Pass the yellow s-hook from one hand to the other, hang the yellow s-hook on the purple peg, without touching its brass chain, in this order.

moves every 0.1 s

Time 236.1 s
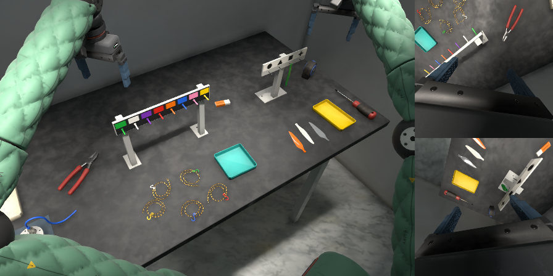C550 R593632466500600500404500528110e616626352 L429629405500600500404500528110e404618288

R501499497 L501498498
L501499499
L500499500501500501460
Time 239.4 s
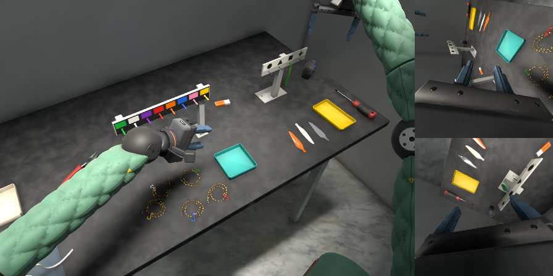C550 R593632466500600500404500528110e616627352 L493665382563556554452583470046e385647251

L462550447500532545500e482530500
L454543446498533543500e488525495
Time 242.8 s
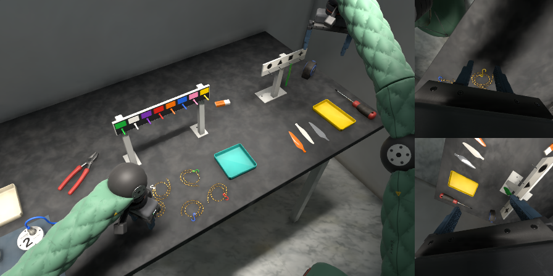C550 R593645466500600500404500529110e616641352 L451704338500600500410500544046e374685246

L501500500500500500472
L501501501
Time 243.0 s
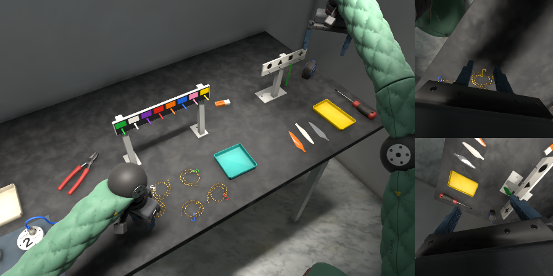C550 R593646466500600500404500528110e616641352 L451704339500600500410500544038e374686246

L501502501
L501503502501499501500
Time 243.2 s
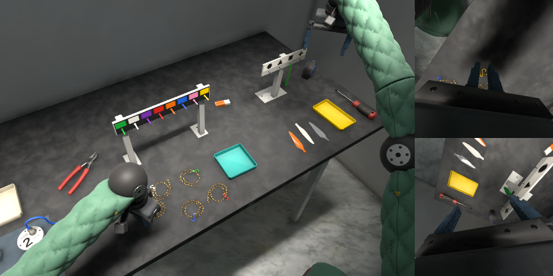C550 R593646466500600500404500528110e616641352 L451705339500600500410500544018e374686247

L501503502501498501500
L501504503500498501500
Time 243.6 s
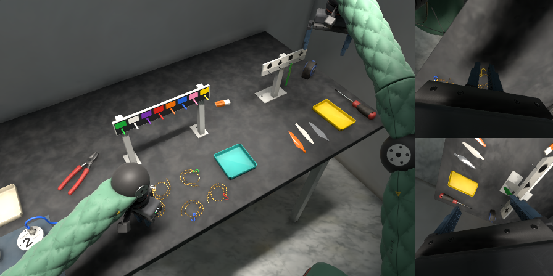C550 R593646466500600500404500529110e616641352 L451707341499600500409499542018e374685248

L501503502501499501500
L501504502501498501500
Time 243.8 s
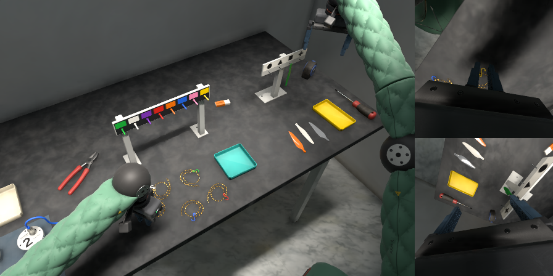C550 R593646466500600500404500528110e616641352 L451708341498600501409498541018e374685248

L501504502
L501504502e500498504
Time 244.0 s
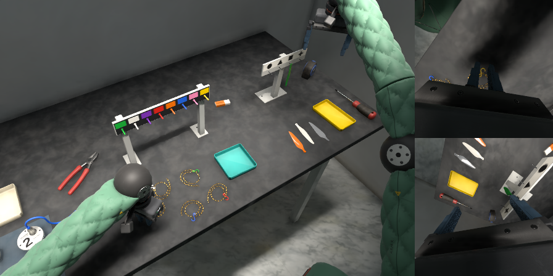C550 R593646466500600500404500528110e616641352 L451709342498600501408498540018e374684249

L501503502
L502503502
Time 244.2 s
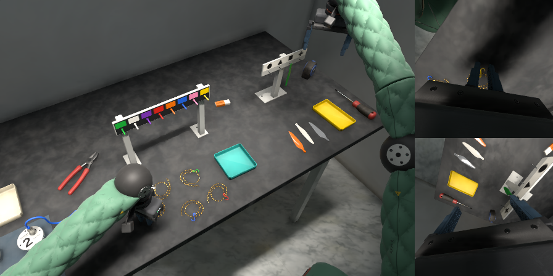C550 R593646466500600500404500528110e616641352 L451710343498600501408498540018e374684249

L502503503
L501504503500500501500
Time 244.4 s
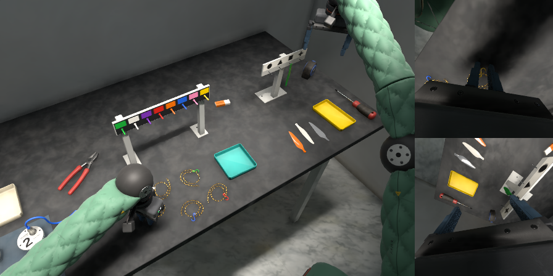C550 R593646466500600500404500529110e616641352 L452711343498600501408498540018e374684250

L501504502
L501503502
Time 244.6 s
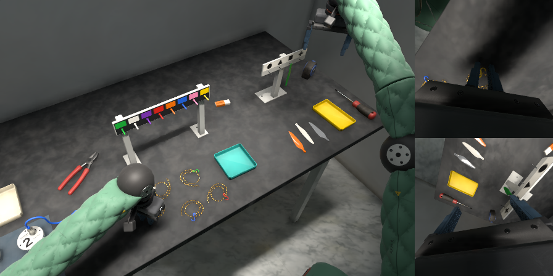C550 R593646466500600500404500528110e616641352 L452712344497600501408497540018e374684251

L501503502
L500499499
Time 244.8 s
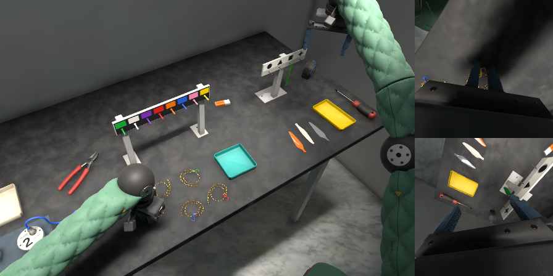C550 R593645466500600500404500528110e616641352 L452712344497600501408497540018e373684251

hold
hold
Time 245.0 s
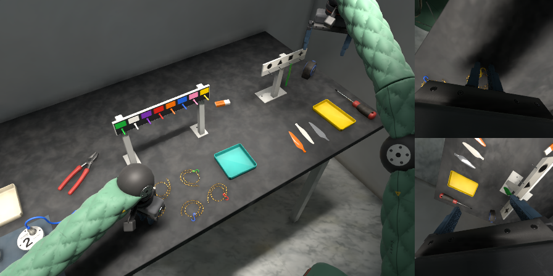C550 R593646466500600500404500528110e616641353 L452712344497600501408497540018e373684251

hold
hold
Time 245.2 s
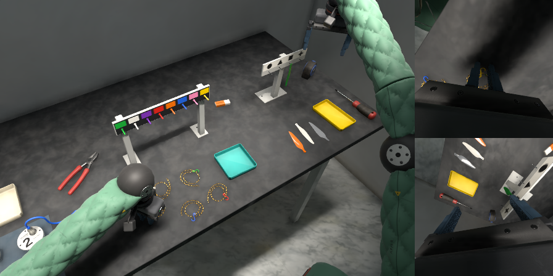C550 R593646466500600500404500529110e616641352 L452712344497600501408497540018e373684251

L501499499
L501498499500500500497
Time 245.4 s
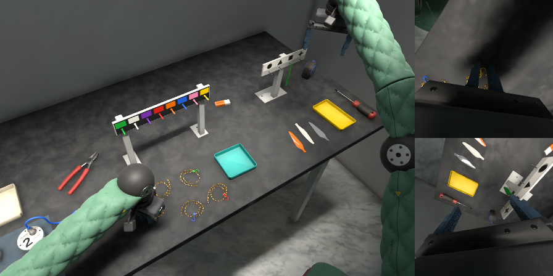C550 R593646466500600500404500529110e616641352 L452712344497600501408497540018e373684251

hold
hold
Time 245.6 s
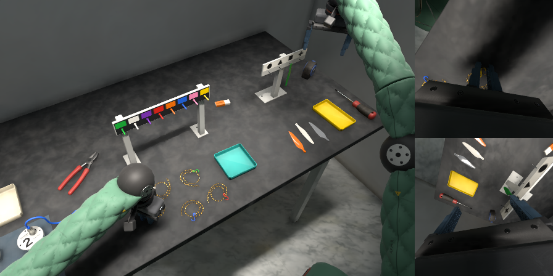C550 R593646466500600500404500528110e616641352 L452712344497600501408497540015e373684251

L500499499501499500497
hold
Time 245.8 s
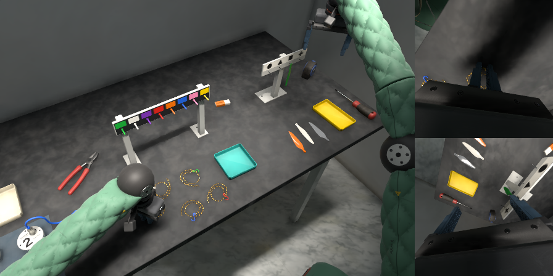C550 R593646466500600500404500528110e616641352 L452712344497600501408497539012e373684251

L501499499500500500497
hold
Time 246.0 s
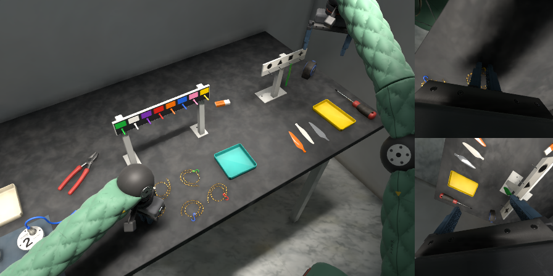C550 R593645466500600500404500528110e616641352 L452712344497600501408497539012e373684251

L501498499
hold
hold
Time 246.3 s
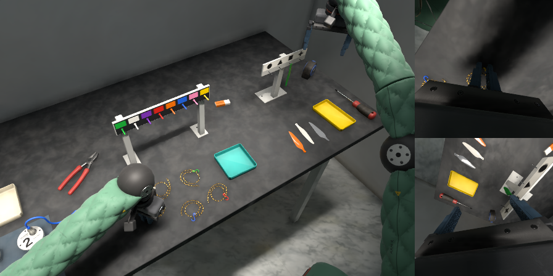C550 R593646466500600500404500528110e616641352 L452712344497600501408497539011e373684251

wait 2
R500498499502499499460 L500497499
R500497500504497497460e502502501 L500493499500499500500
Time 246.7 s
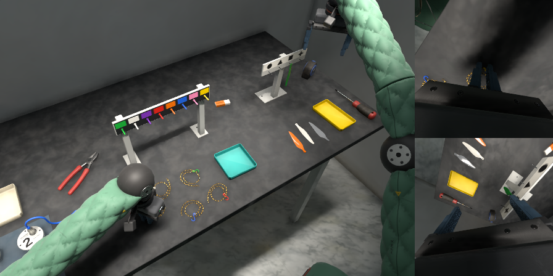C550 R593646466501600501404500528110e616641352 L452712344497600501408497539011e373684251

R500496500507495495460 L501488498500497500500
R499494501511492492500e513491490 L503481498500491500500
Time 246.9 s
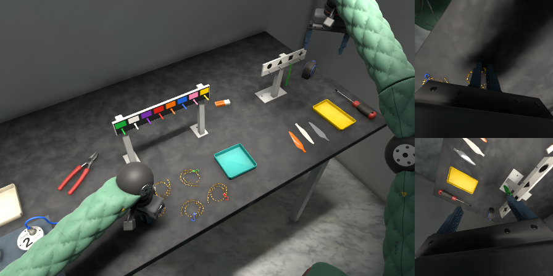C550 R593645467504600505403503525089e618639350 L452710344497600501407497538011e374683251

R496490501515488489460e517487486 L504475497500483500500e515473490
R492485500518483485460e518482479 L505467497501475500500e522463485
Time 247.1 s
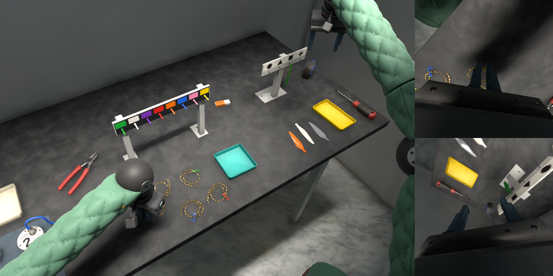C550 R592644467511598516402508517070e623635346 L452705344497600500404497527011e377678249

R489481498520480482460e513475471 L505462497500469500500e518468493
R483476494521478480466 L506460497499466500500e518468496
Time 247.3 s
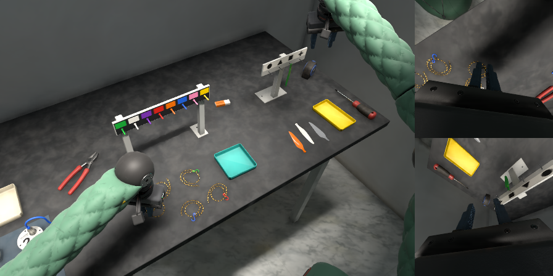C550 R590641467517595527402515509043e627630340 L453700344497600500401497512011e381670246

R477474491522475478500 L506459498498464500500e514473505
R474472486521474477500 L507457499494464499500e510475514
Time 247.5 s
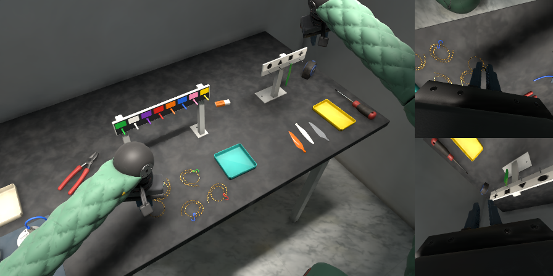C550 R586637466525586544405529496020e628623331 L454691343497600499401497487011e385664245

R471470483521473476500 L507455500489464495500e510475518
R467470481520472476500e512480465 L507453500482463490500e509477520
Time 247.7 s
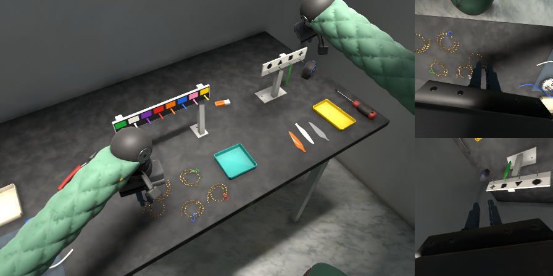C550 R579629463528570566416551482020e630616322 L456680343502600491410498456011e387659248

R466469479520472476500e520489474 L508452500478464484500e497492527
R464468477520472476500 L507452503477464478500e486510528
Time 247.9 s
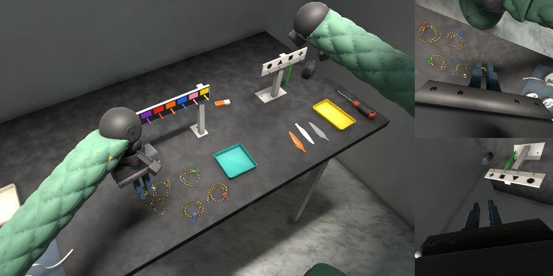C550 R572623458524554580431568475020e634613315 L458670343517596478425498434011e388656253

R460470475519472476500e521494480 L505452504478465474500e480523521
R455468470520471475500e524498485 L503450503481464470500e480529506
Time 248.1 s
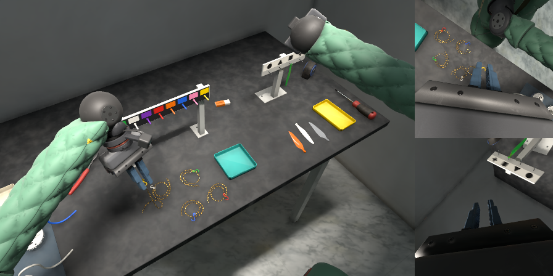C550 R566619455518543589444579473020e638611309 L458663344534590473439499421011e384660256

R457471468520472475500e524501489 L503450504484465468500e481534494
R455472465520472474500e526506496 L503450504488469466500e486534484
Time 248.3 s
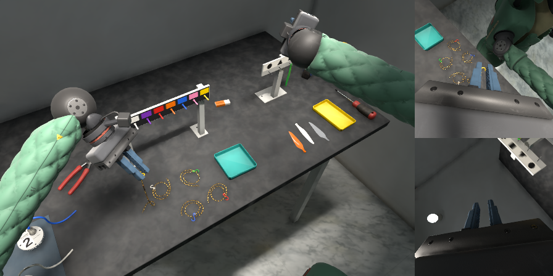C550 R554611447501523597471593478020e644611306 L459650346565572476467499406012e380666255

R453474464520472474500 L501452505491475466500e481542491
R452478462520472473500 L501452506494483465500e479545501
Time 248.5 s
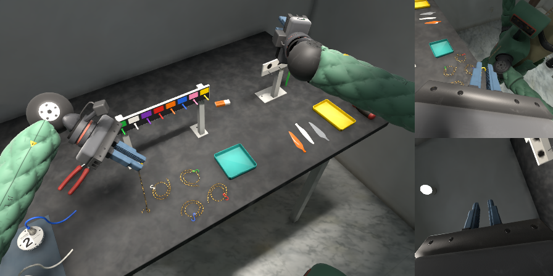C550 R544606439485511598492599488020e649612305 L459641347583554486485499401011e378674251

R449481459521472473500 L502454508496490464500e480541509
R448485456521472472500 L506459511497495466500e483534515
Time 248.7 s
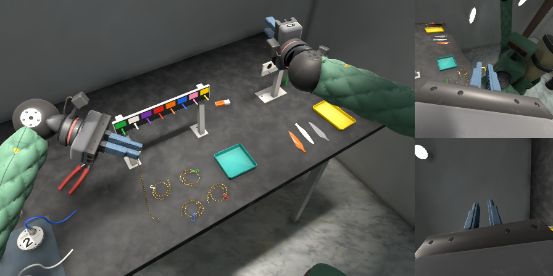C550 R533602431467501594513599504020e652612302 L459631348595531492492499400011e374682253

R451488454521472472500 L511464515498498468500e483532524
R452492452520472472500 L515471519499499473500e485527531
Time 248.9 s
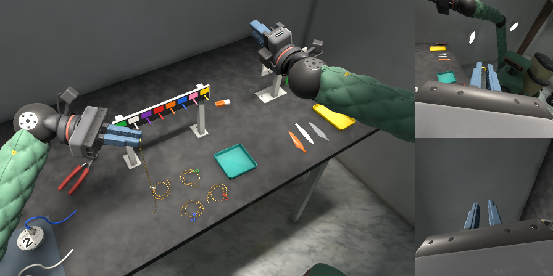C550 R523600421449495586530593523020e653611300 L461624351599509493493499400011e371687257

R451496450521471471500 L518477522499499478500e488519535
R453499448522471471500 L521486523500500486500e491510536
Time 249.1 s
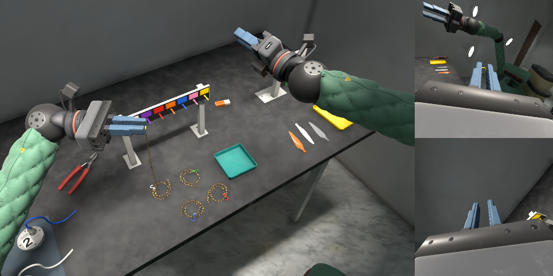C550 R513599411432496573541580543020e652610296 L463620355600497494494499400011e369690262

R508499507496505505500 L500499500500500500500
hold
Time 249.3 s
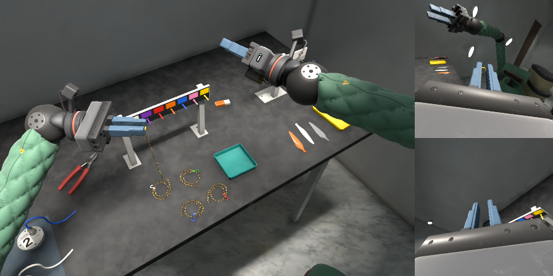C550 R509599407428496569543576549020e651609295 L463620354600496494494499400011e369690262

hold
R502498500
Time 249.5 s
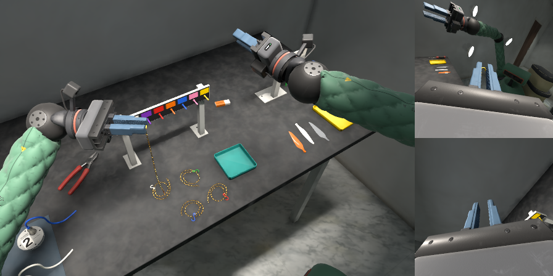C550 R515600413435496576540583539020e653610297 L464620356600497494494498400011e369690262

hold
L500499498e501498499
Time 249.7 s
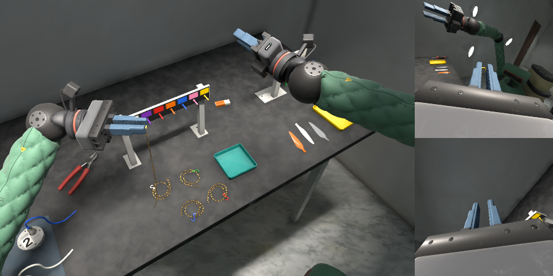C550 R515600413435495576540583539020e653610297 L463620355600497494494499400011e369690262

Le504492495
R501497499 Le506488491
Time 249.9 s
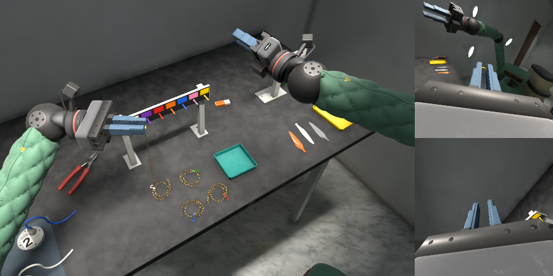C550 R514600413435496576540583539020e653610297 L463620355600496494493498400011e369689261

Le506487491
L502498499
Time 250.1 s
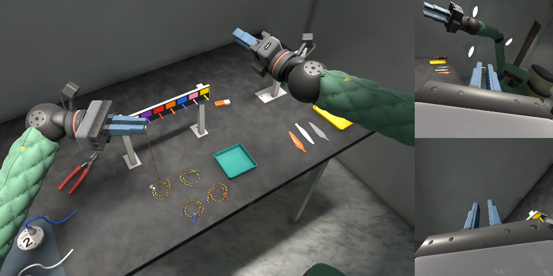C550 R515599413435495576539583539020e653610297 L463620355600497494494499400011e371686258

hold
hold
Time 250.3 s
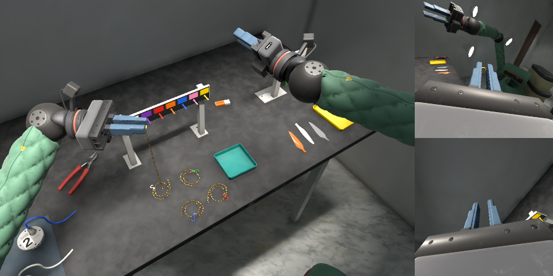C550 R515599413435495576539583539020e653610297 L464620355600497494494499400011e371686258

R500499499
hold
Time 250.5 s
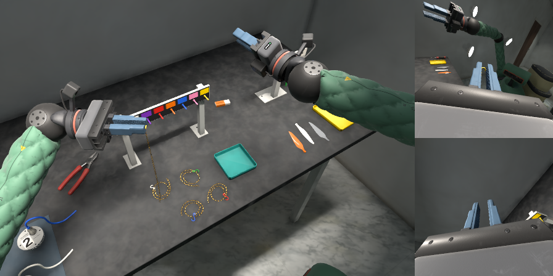C550 R515599413435496576539583539020e653610297 L463620356600497494494499400011e371686258

hold
hold
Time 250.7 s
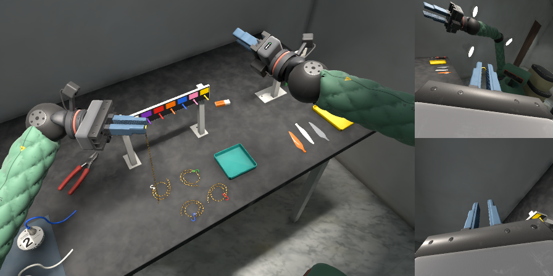C550 R515599413435495576539583539020e653610298 L463620355600497494494499400011e371686258

hold
hold
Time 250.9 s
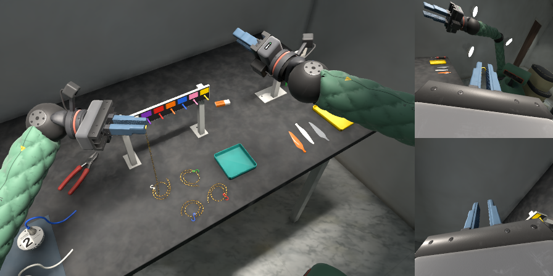C550 R515599413435496576539583539020e653610298 L463620355600497494494499400011e371686258

hold
hold
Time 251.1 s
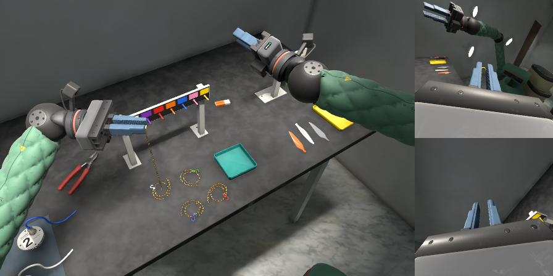C550 R515599413435496576539583539020e653610298 L463620355600497494494499400011e371686258

hold
hold
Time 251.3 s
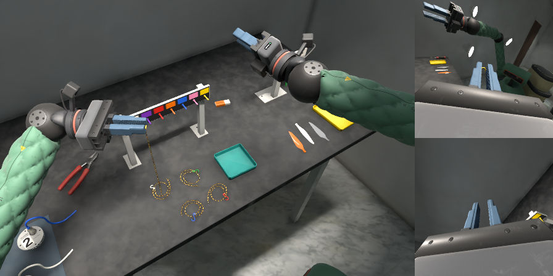C550 R515599413435496576539583539020e653610298 L463620355600497494494499400011e371686258

hold
hold
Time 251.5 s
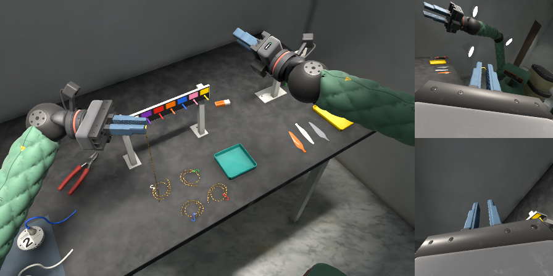C550 R515599413435496576539583539020e653610298 L463620355600497494494499400011e371686258

hold
hold
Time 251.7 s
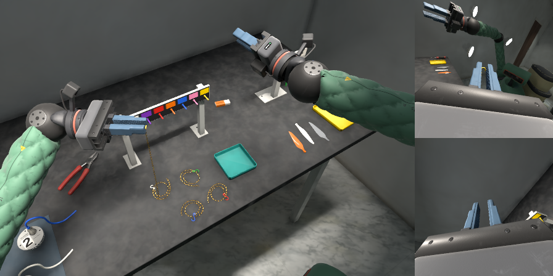C550 R515599413435496576539583539020e653610298 L463620355600497494494499400011e371686258

hold
hold
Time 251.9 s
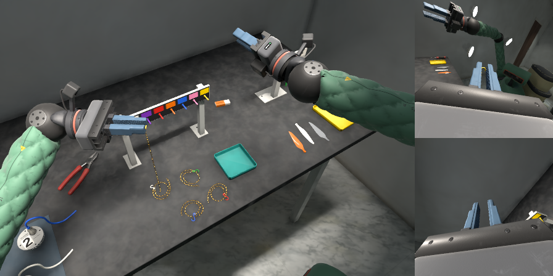C550 R515599413435496576539583539020e653610298 L463620355600497494494499400011e371686258

hold
hold
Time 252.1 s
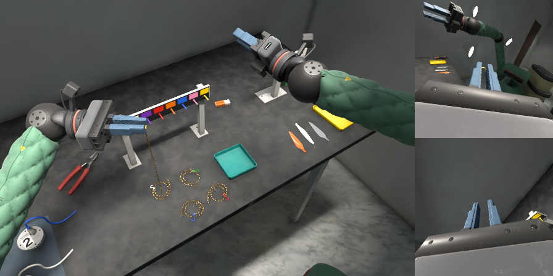C550 R515599413435496576539583539020e653610298 L463620355600497494494499400011e371686258

hold
hold
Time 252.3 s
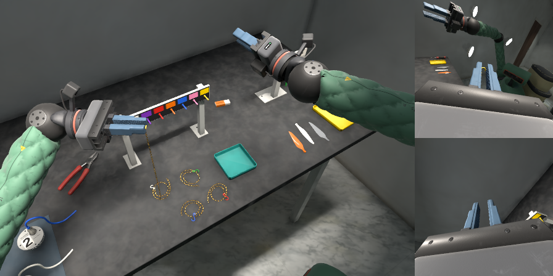C550 R515599413435496576539583539020e653610298 L463620355600497494494499400011e371686258

hold
hold
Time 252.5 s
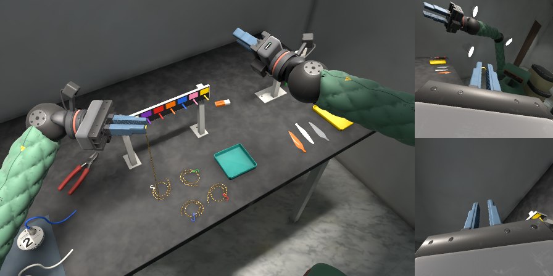C550 R515599413435496576539583539020e653610298 L463620355600497494494499400011e371686258

hold
hold
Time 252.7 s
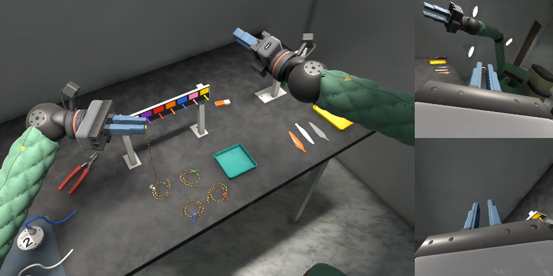C550 R515599413435496576539583539020e653610298 L463620355600497494494499400011e371686258

hold
hold
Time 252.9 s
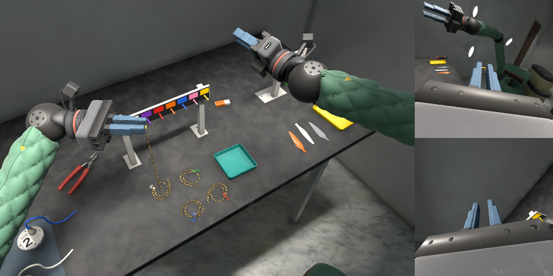C550 R515599413435496576539583539020e653610298 L463620355600497494494499400011e371686258

hold
hold
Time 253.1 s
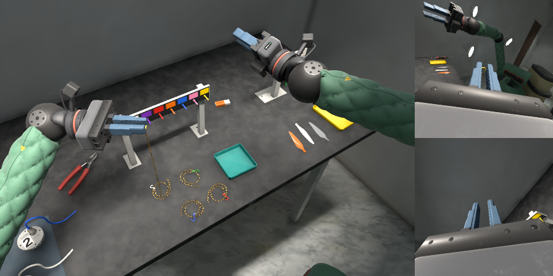C550 R515599413435496576539583539020e653610298 L463620355600497494494499400011e371686258

hold
hold
